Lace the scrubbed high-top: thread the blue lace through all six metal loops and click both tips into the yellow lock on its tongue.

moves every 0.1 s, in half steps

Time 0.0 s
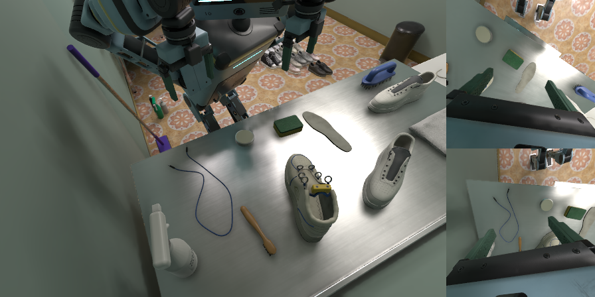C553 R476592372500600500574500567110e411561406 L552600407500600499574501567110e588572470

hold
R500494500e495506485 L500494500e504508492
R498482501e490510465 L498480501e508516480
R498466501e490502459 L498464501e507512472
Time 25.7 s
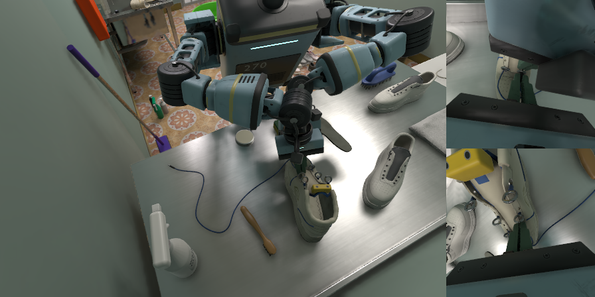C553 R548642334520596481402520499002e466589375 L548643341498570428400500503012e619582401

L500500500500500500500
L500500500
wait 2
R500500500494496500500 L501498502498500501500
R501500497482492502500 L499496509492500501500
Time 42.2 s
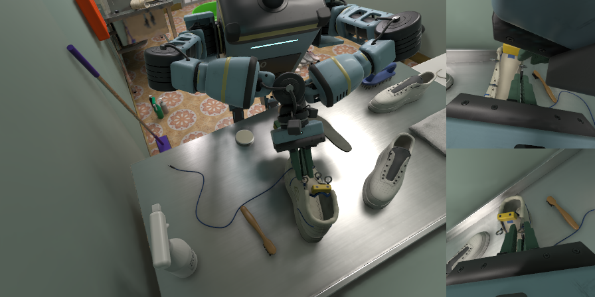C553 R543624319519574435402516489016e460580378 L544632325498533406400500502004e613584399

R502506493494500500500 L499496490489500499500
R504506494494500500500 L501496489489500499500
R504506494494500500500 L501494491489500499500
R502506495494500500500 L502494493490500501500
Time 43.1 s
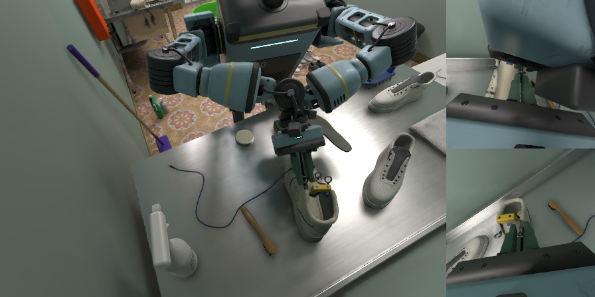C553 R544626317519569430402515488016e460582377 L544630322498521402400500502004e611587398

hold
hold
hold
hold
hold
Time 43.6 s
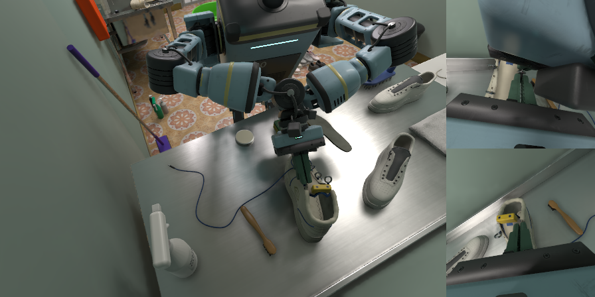C553 R544626317519569430402515488002e460582377 L544631322498521402400500502004e611587398

L500500500500500500511
hold
hold
hold
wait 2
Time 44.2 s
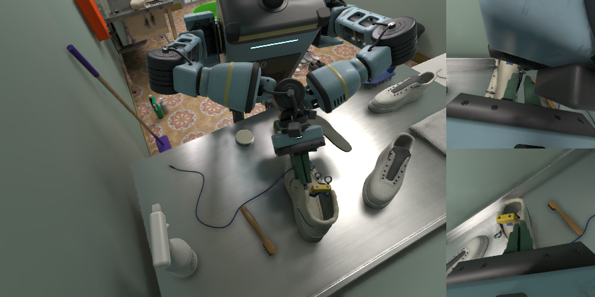C553 R544626317519569430402515488002e460582377 L544631322498521402400500502015e611587398

R499498498492500501500 L501500502494500500500
R499496498475500500500e499492503 L499500504483500500500
R499490498465500502500 L499500504479500501500
R501480497462500500500 L500496506481500500500
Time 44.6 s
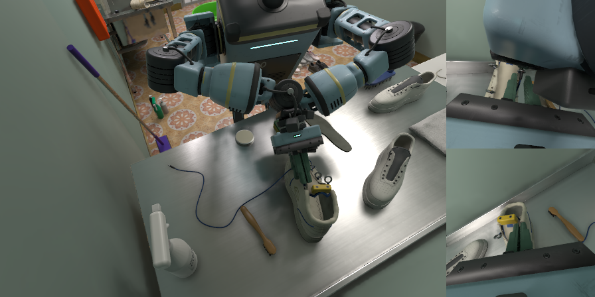C553 R544625316519557420402512486002e460581378 L544631323498511401400500502015e611589397

R500476494470500500500 L500490506485500501500
R499476490483500500500 L499486504
R500474487496500501500 L500480500500500500500
R500472487508500499500 L501474496508500499500
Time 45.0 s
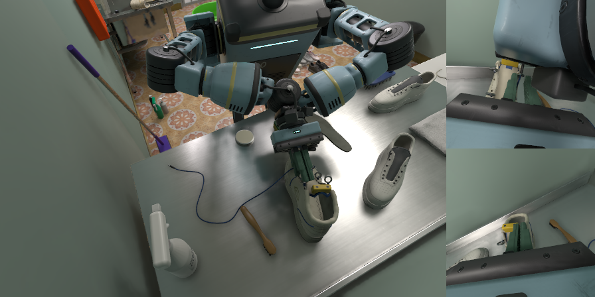C553 R544620314518545413402509484002e460580378 L544627323498505400400500502015e611589397

R501474489519500500500 L502472493515500499500
R501474489527500499500e501488504 L506468492519500500500e510458511
R502476493534500499500e510480505 L507468489523500498500
R502478495536500500500 L506466485525500498500
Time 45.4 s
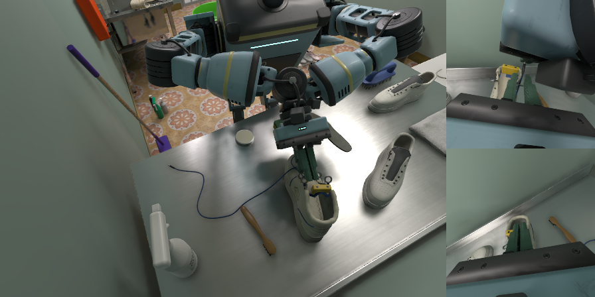C553 R544614312519561423402513486002e461576379 L545621322498519402400500502015e613581400

R505478496536500500500 L503468484525500500500
R506480498534500499500 L503468484523500500500
R504484501529500498500 L503474484519500500500
R503488501525500498500 L502478487515500499500
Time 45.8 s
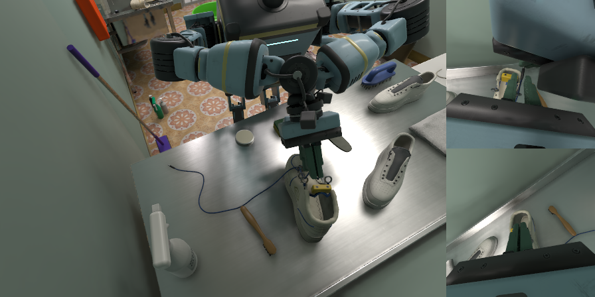C553 R545610312519578441402517490002e466574379 L546614318498535406400500502015e614574402

R503494501516500499500 L499484492510500499500
L499494496504500501500
hold
R499498498
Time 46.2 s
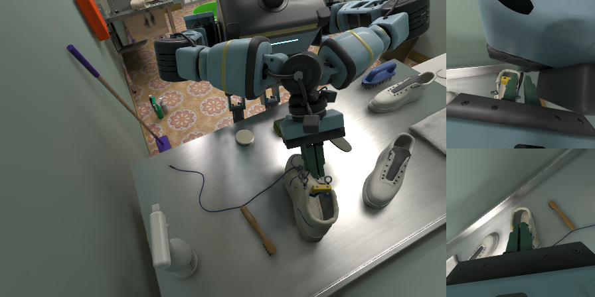C553 R546609312520582447402518491002e468574379 L546612317498539408400500502015e613573403

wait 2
L500500500
hold
L498498501
L497496503
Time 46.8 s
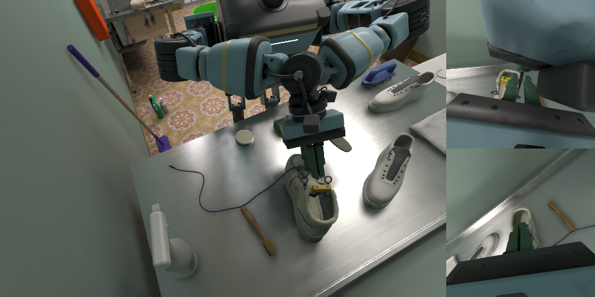C553 R546609312520582446402518491002e468574379 L545612317498539408400500502015e613573403

hold
hold
hold
L499500498500500500485
hold
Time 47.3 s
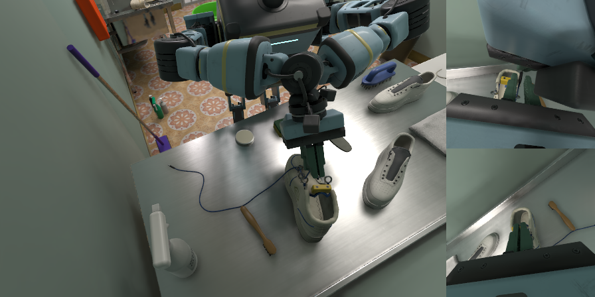C553 R546609312520582446402518491002e468574379 L545611317498539408400500502010e613572403

L500500500
hold
hold
hold
R500500500501500502514
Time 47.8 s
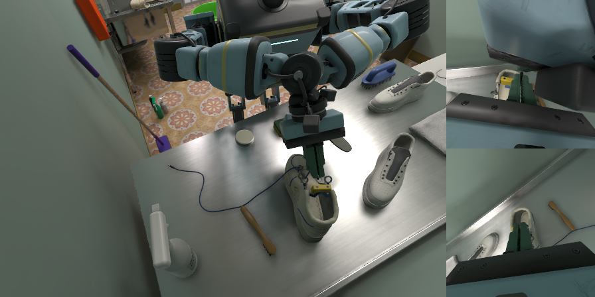C553 R545609312520582446402518491004e468574379 L545611317498539408400500502004e613572403

hold
hold
hold
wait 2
R490492497
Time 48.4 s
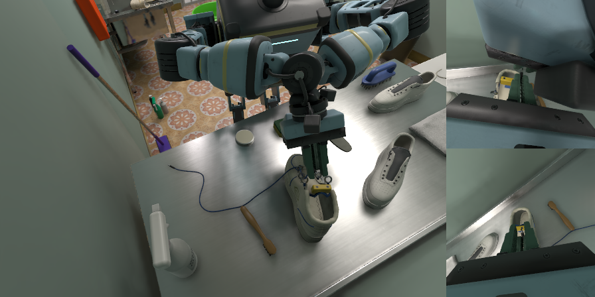C553 R545609312519582447402517491016e469574379 L545611317498539408400500502004e613572403

R472478493
R442478486
R408496479e431502509
R390514475e419510511 L498500501502494512500
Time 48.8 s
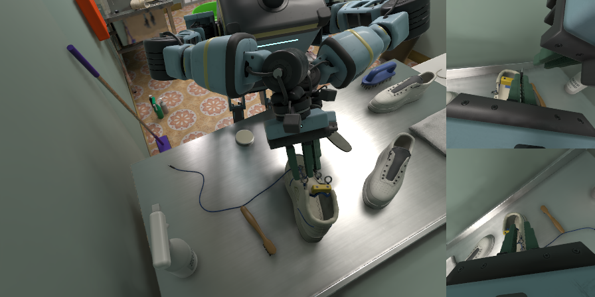C553 R533606309519582447402517491016e459574380 L545611317498539408400500502004e613572403

R386518476502500499500e418518514 L498498501504484535500
R394536488513504506500e442520510 L502496499505474557500
R409564506532510519500e483516500 L503496497505464576500
R431576520541512526500 L503496497507458588500
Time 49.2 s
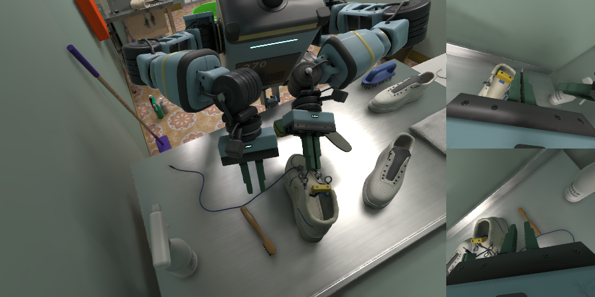C553 R510614307513589456401512496016e447578382 L545611317498542409410461484004e615578401

R453566523538510523500 L503496497508458590500
R472544518527508516500 L503498497507456588500e507542491
R488518508 L502498495507454588500
L501498496507454588500
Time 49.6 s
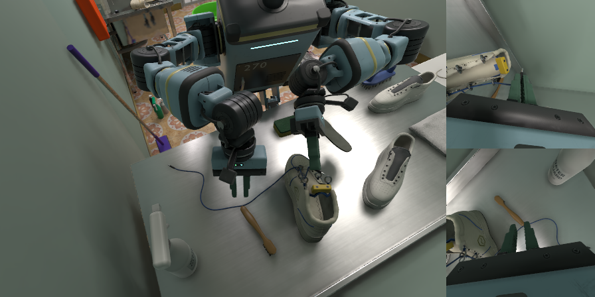C553 R503625310499597474400500503016e451581380 L546610316498547412465417457004e616588399

L502500495507452587500
L504506492509450586500e491544493
L503506490509450586500
L504506492507448587500
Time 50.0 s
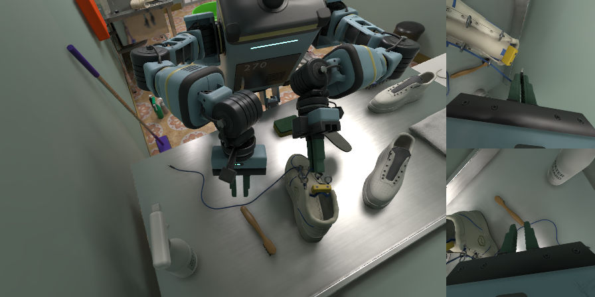C553 R503624310499596474400500503016e451580380 L546610315498551414538421452005e615598397

R501502502 L504508492507446587500e486544496
L505510490508446584500e482542498
R500500500 L505510490508446584500e480542498
L505512490507450574500e483538500
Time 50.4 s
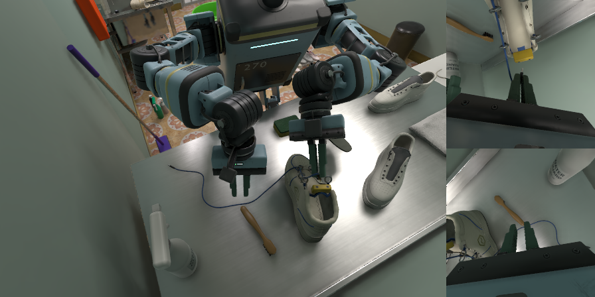C553 R503624310499596474400500503016e451580380 L548613313498555417592468477005e611608396

L503508490505458562500
L502506495503472539500
L501502497501488516500
hold
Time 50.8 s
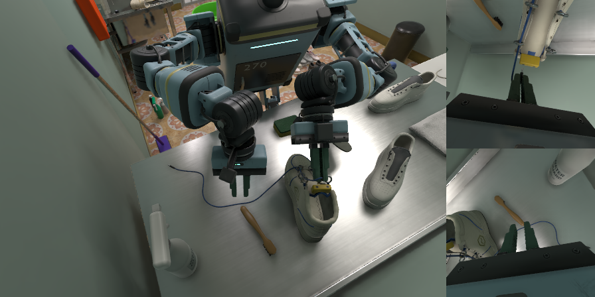C553 R503624310499596474400500503016e451580380 L548614311498557418600500498005e608613396

L500500500500500500500
hold
L499502498
L501506496504500501500
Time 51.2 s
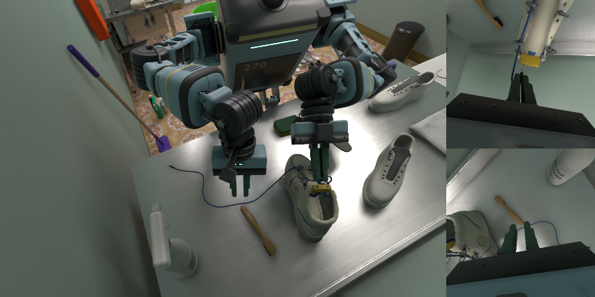C553 R503624310499596474400500503016e451580380 L548614311498557418600500498005e608613396

L501510496
L499508498
L500510500
L500510500
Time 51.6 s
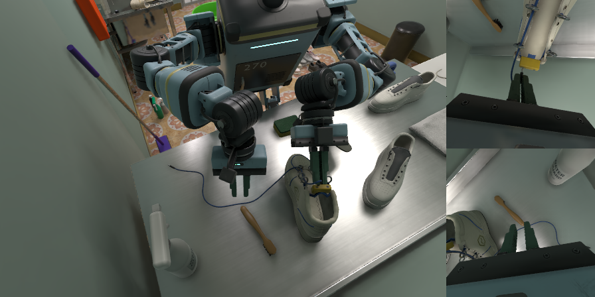C553 R503624310499596474400500503016e451580380 L548616311498559419600500498004e608614396

L500512500
L500514500
L500516500
L500518500
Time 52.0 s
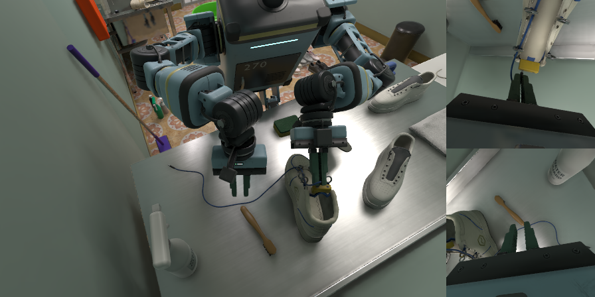C553 R503624310499596474400500503016e451580380 L548617311498558418600500498005e608615396

L500522500
L500518500
L500524500
L499528498
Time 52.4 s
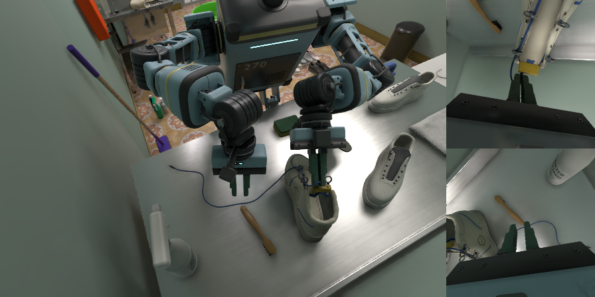C553 R503624311499596474400500503016e451580380 L548618311498557418600500498005e608616397

L499502498502500499500
L499500498504500501500
L499500498504500501500
hold
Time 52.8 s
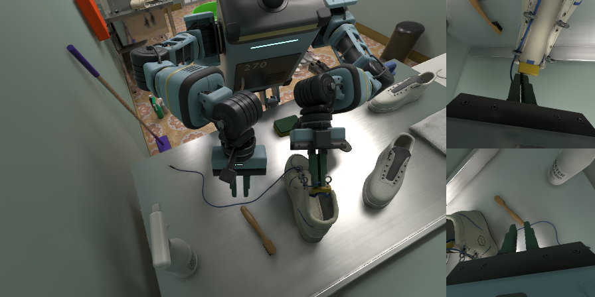C553 R503624310499596474400500503016e451580380 L548619311498558419600501498005e608616396

hold
hold
L500498500502500499500
hold
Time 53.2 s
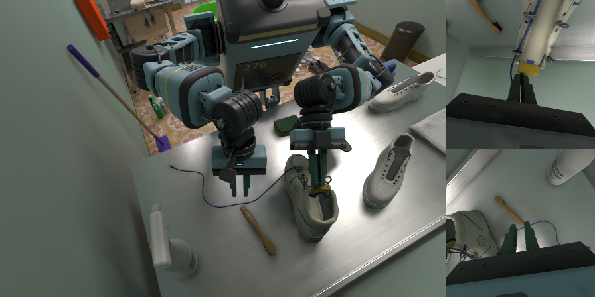C553 R503624310499596474400500503016e451580380 L548619311498559419600500498005e608616396

L500496500
hold
hold
hold
R480504515502522499529 L500498500500500500517
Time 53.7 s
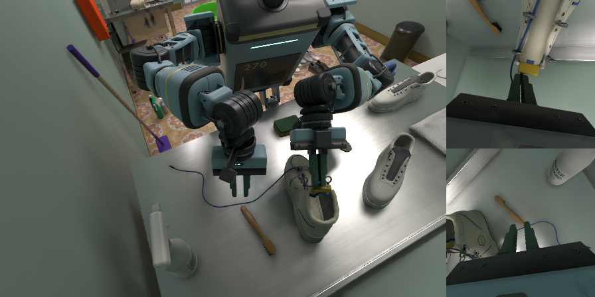C553 R503624310499596474400500503016e451580380 L548618311498559419600500498005e608615396

R457508534504544499500
R433512551508556497500
R418514562509562497500e432498530 L499500503
R413514566509568495500e428498536 L499496511
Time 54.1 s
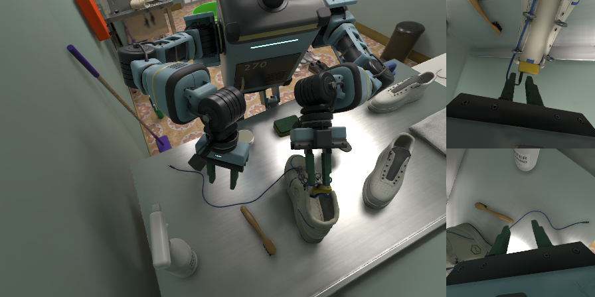C553 R490627321492598480409500541045e439580384 L548618311498559419600500498022e608615396

R414514568508572493500e425504541 L501486521
R412514569508576493500e427508545 L502476531
R412516569508580493500 L500472538501502496500
R412516569507580491500 L500476536502516480500
